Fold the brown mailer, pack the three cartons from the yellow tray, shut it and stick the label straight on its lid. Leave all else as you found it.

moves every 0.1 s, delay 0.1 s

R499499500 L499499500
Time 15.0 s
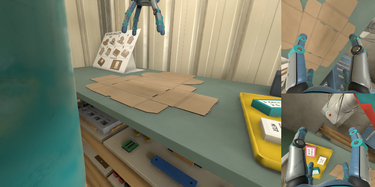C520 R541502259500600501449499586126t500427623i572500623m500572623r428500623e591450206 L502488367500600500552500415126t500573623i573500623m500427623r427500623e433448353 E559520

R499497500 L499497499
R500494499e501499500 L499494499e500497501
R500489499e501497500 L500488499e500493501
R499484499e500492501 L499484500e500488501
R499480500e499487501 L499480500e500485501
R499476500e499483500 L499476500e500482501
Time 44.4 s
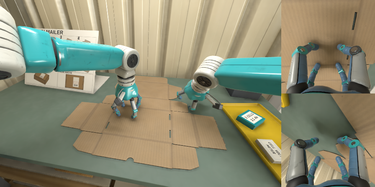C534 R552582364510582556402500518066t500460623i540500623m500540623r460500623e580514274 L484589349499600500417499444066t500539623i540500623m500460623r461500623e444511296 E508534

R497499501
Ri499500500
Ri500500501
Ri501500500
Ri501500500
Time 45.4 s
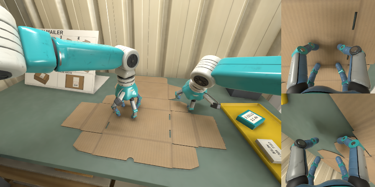C534 R552582364511582556402501518066t500460623i539500623m500540623r460500623e578514274 L484589350499600500417499444065t500539623i539500623m500460623r461500623e444511296 E508534

hold
Li503500501
R496497501 Lm500501500
R496494501i503500500
R495492501
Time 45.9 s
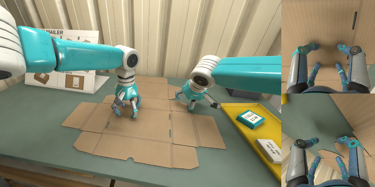C534 R552581364511582556402501518066t500460623i539500623m500540623r460500623e579514274 L484589350499600500417499444065t500539623i540500623m500461623r461500623e444511296 E508534

R495490500 L499505498i503500501
R494489500
R493488501
R493488501
R494489501501500502500
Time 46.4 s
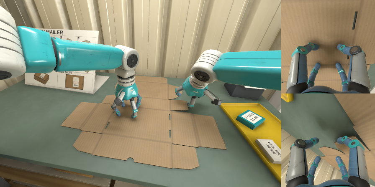C534 R551577364511582556402501518066t500460623i540500623m500540623r460500623e581512275 L484589350499600500417499444065t500539623i540500623m500461623r461500623e443511296 E508534

R504494499502500508500 Lm500500501
R515500496502500514500e531503489 Lm500499500
R519507496502500518500
R515511497503500519500i499500500
R506513499503500518500 Li504500502
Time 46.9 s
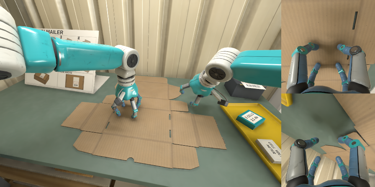C534 R556577363494581559404480517066t500460623i541500623m500540623r460500623e592515270 L484589350499600500418499443065t500539623i540500623m500461623r461500623e443511296 E508534

R500512500503500516500
R493508501502500511500
R488502502502500507500
R488496502502500507500
R488491501501500509500
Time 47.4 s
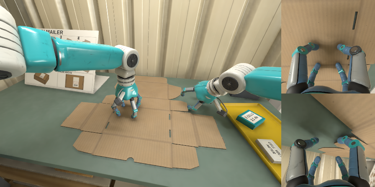C534 R554581364477575562410459516066t500460623i537500622m500540623r460500623e593518267 L484589350499600500418499443065t500539623i539500623m500460623r461500623e444511296 E508534

R488484501501500509500
R490480502501500507500
R492480502
R488481502500500500500 Li505500501
R483483503500500498500
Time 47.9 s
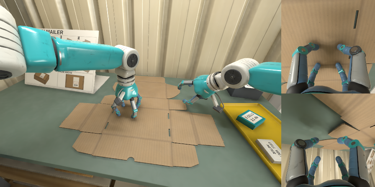C534 R547572365469571564415449515066t500460623i540500623m500540623r460500623e594517267 L484589350499600500418499443065t500539623i539500623m500460623r461500623e444511296 E508534

R480487504500500497500 Li506500501
R479490504500500497500
R479494504499500497500
R478497504499500497500 Lm500499501
R477501504499500496500
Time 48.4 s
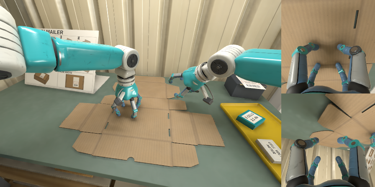C534 R538568367473573563413454515066t500460623i540500623m500540623r460500623e586515272 L484589350499600500417499443065t500539623i539500623m500460623r461500623e444511296 E508534

R479505504500500496500
R480509504500500496500
R482513503499500496500 Li506500502
R484514503499500496500 Li507500502
R487517502
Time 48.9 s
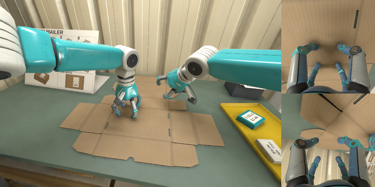C534 R527573368478575562410460516066t500460623i540500623m500540623r460500623e573514275 L484589350499600500417499444065t500539623i539500623m500461623r461500623e443511296 E508534

R491517501500500498500
R495511501
hold
R500500500
hold
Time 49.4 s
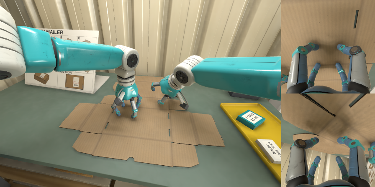C534 R524579369480576562409463516066t500460623i540500623m500540623r460500623e566514275 L484589350499600500417499444065t500539623i539500623m500461623r461500623e444511296 E508534

hold
hold
R500500500 Li508500502
hold
hold
R500499501 Li508500501
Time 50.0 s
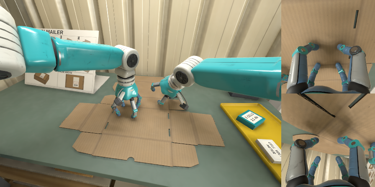C534 R524579369480576562409463516066t500460623i540500623m500540623r460500623e565514275 L484588350499600500417499444065t500539623i539500623m500460623r461500623e444511296 E508534

hold
Lm500498500
R508492499500500499500 Li508500501
R523479497499500496500
R536476495499500492500
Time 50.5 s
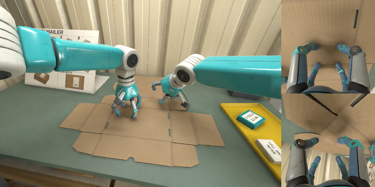C534 R530573368483577561407466516066t500460623i540500623m500540623r460500623e572514275 L484589350499600500417499443065t500539623i540500623m500460623r461500623e444511296 E508534

R541485495498499487500
R541494496497498483500
R541497497497498482500
R537506496497499484500 Li508500502
R529520497498499488500
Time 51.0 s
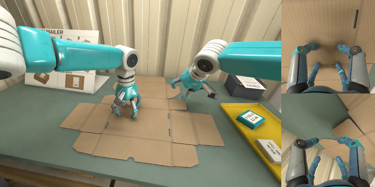C534 R551573366505582557401495515066t500460623i540500623m500540623r460500623e584511275 L484589350499600500418499443065t500539623i540500623m500460623r461500623e444511296 E508534

R517527498499499492500
R504522499
R497512500500500499500
R498505500 Lm500499501
hold
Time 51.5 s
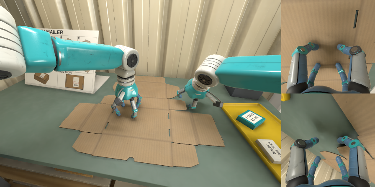C534 R553582366508582557401500514066t500460623i540500623m500540623r460500623e579513274 L484589350499600500418499443065t500539623i540500623m500460623r461500623e444511296 E508534

R500499500
hold
R500500500
R500501500
R500502500
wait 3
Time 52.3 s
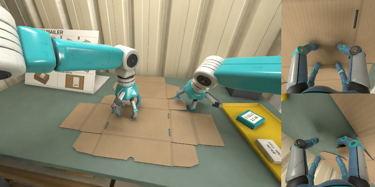C534 R553582366508582557401500514066t500460623i538500623m500540623r460500623e579514275 L484588350499600500418499443065t500539623i540500623m500460623r461500623e444511296 E508534

R496499501i503500501 Li509500501
R491498502
R491498502i504500501
R493499501
hold
hold
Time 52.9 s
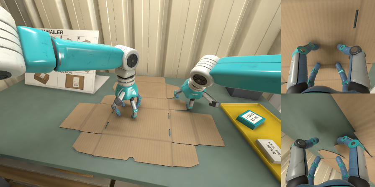C534 R550582366509582557401500515066t500460623i539500623m500540623r460500623e576513275 L484588350499600500417499444065t500539623i540500623m500460623r461500623e443511296 E508534

R496499500 Lm500498500
R495499500
hold
hold
R495497500
R495495500
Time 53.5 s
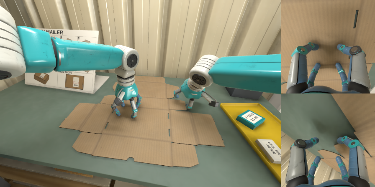C534 R550581366509582556401501514066t500460623i540500624m500540623r460500623e576513275 L484589350499600500418499443065t500539623i540500623m500460623r461500623e443511296 E508534

R495492501i503500500
R494490500
R494489500i502500500e503494503
R494490500
R493489500i501500500
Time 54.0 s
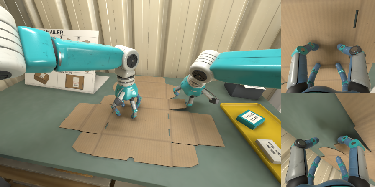C534 R549577366509582557401501514066t500460623i541500623m500540623r460500623e578511276 L484589350499600500418499443065t500539623i540500623m500460623r461500623e444511296 E508534

R495490500500500502500
R505494499501500508500 Li509500502
R517500497502501514500
R520506497502501517500
R515511497502500518500i499500500 Lm500499501
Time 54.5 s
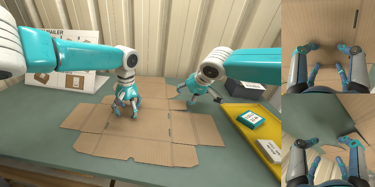C534 R553577366495581558402484514066t500460623i541500623m500540623r460500623e588513273 L484589350499600500418499443066t500539623i540500623m500460623r461500623e444511296 E508534

R506514498503500518500
R501513500503500516500
R494507501502500511500 Li508500502
R488501502501500507500
R487496502501500507500
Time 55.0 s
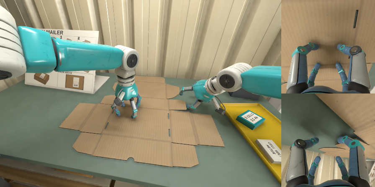C534 R553582366476575562409460513066t500460623i540500623m500540623r460500623e589517269 L484589350499600500418499443066t500539623i541500623m500460623r461500623e444511296 E508534

R488492501501500509500
R489485501501500509500i502500500 Li507500501
R487480501501500507500 Li506500501
R484479502i505500500
R481481503i506500500
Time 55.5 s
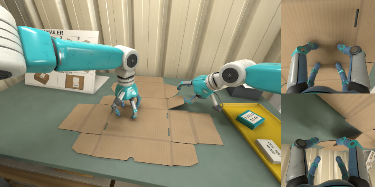C534 R548574367467571563414450512066t500460623i536500623m500540623r460500623e592516269 L484589350499600500418499443066t500539623i542500624m500460624r461500623e444511296 E508534

R479484503500501499500 Li505500501m500500499
R479487503500501498500i505500501
R479490503500500497500 Li504500501
R478493503499500497500
R477497503499500497500i501500500 Li504500501
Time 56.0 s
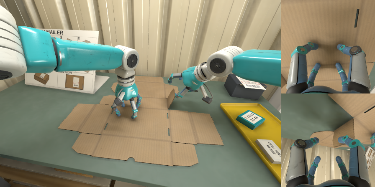C534 R536568368471573562412454513066t500460623i542500624m500540623r460500623e586514272 L484589349499600499418499443066t500539623i541500623m500460623r461500623e444511296 E508534

R477501503500500496500
R478506503500500496500i499500500
R480509503500500496500 Li503500502m500500501
R482512503500500496500
R484515502499500496500i499500500
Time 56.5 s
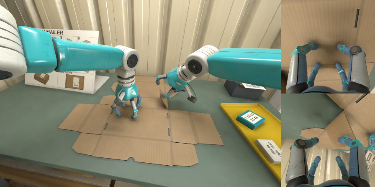C534 R526572370475575562410459513066t500460623i541500623m500540623r460500623e573514275 L484589350499600500418499443065t500539623i541500623m500460623r461500623e444511296 E508534

R487517502
R490518502500500498500 Li502500501
R495511501
hold
Ri501500500
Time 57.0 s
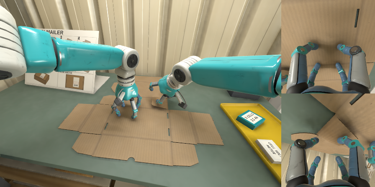C534 R522579370477576561408462513066t500460623i539500623m500540623r460500623e562513276 L484589350499600500418499443065t500539623i541500623m500460623r461500623e444511296 E508534

R501500500 Li501500501
R501498500500501500500t500504500i496500500m500496500r504500500
R504485496498505501500t500505500i495500500m500495500r505500500
R508472492497510501500t500505500i495500500m500495500r505500500
R511471488496516502500t500505499i493500498m500492498r508500498e532499500 Li500500501
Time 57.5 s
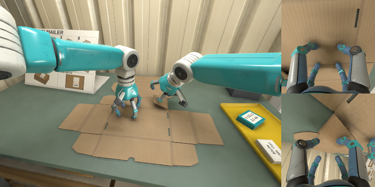C534 R524573369481577561410462521058t500464623i535500623m500536623r464500623e569513276 L484589350499600500418499443065t500539623i541500623m500460623r461500623e444511296 E508534

R511477486495520503500t500512497i483500495m500482495r518500495
R511482486494522503500t500501500i500500501m500499500r501500500
R510484486494523503500t500497501i505500502m500505501r495500501
R510485486494524503500
R509486487494523503500 Li499500501
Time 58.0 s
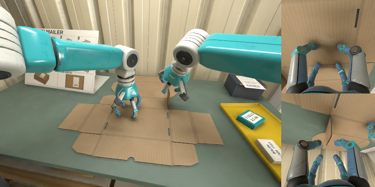C534 R530563361501583556428461558052t500467623i532500623m500532623r468500623e576513275 L484589350499600500418499443065t500539623i541500623m500460623r461500623e443511296 E508534

R506490492496515502500
R503495497498506501500
hold
Li498500501
R499500500
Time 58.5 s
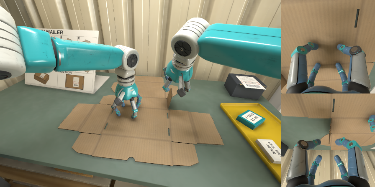C534 R532561358507585553438462569054t500466623i534500623m500534623r466500623e576513275 L484589350499600500418499443065t500539623i541500623m500460623r461500623e444511296 E508534

R499508501 Lm500501500
R500518503
R501523504
R500524504 Li498500501
R499524503
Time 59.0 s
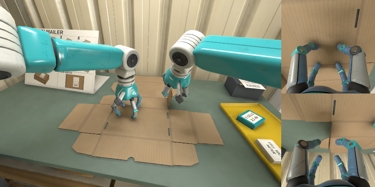C534 R532570360507585553438462568054t500466623i534500623m500534623r466500623e571515275 L484589349499600500418499443065t500539623i541500623m500460623r461500623e444511296 E508534

R500523503
R501515502 Li497500501
hold
R500500500
hold
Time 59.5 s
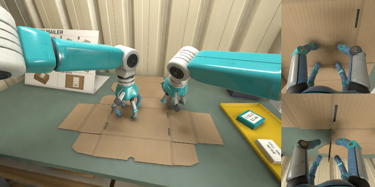C534 R532577361507585553438462568054t500466623i534500623m500534623r466500623e568516274 L484589349499600500418499443065t500539623i540500623m500461623r461500623e444511296 E508534

Rt500502500i497500500m500499501r501500501
Rt500505500i495500500m500496501r504500501 Lm500500501
Ri495500500 Lm500500501
Rt500505500i495500500m500495500r505500500 Lm500499500
Rt500505500i495500500m500494500r506500500 Li497500501
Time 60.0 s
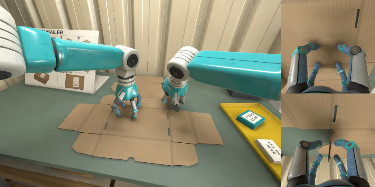C534 R532577361507585553438462568045t500471623i529500623m500530624r470500624e568516274 L484589349499600500417499443065t500539623i540500623m500461623r461500623e444511296 E508534

Rt500505500i495500500m500494500r506500500
Rt500505500i495500500m500494500r506500500
Rt500505500i495500500m500494500r506500500
Rt500504500i495500500m500494500r506500500
Rt500505500i495500500m500494500r506500500
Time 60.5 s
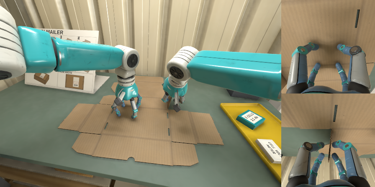C534 R532577361507585553438462568029t500479623i522500623m500522624r479500624e568516274 L484589349499600499418499443065t500539623i540500623m500460623r461500623e444511296 E508534

Rt500505500i495500500m500494500r506500500
Rt500505500i494500499m500494499r506500499
Rt500505500i494500499m500494499r506500499
Rt500505500i495500500m500494500r506500500
Rt500505500i496500500m500495500r505500500
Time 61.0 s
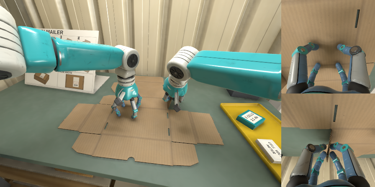C534 R532577361507585553438462568013t500487623i514500623m500513623r487500623e568516274 L484589349499600499418499443065t500539623i540500623m500460623r461500623e444511296 E508534

Rt500505500i496500500m500495500r505500500
Rt500505500i495500500m500494500r506500500 Lm500499501
Rt500505500i499500500m500494500r501500500
Rt500502499i496500498m500496498r505500497
Rt500507495i488500493m500488492r514500492 Li498500501
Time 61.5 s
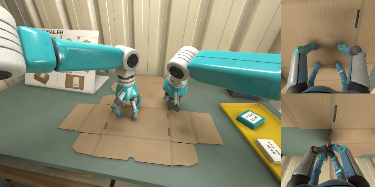C534 R532577361507585553438462568004t500492624i512500624m500509625r490500624e568516274 L484589349499600500418499443065t500539623i540500623m500461623r461500623e444511296 E508534

Rt500513491i480500487m500480485r521500486
Rt500515490i478500485m500478484r524500484
Rt500514491r522500485
Ri479500486
hold
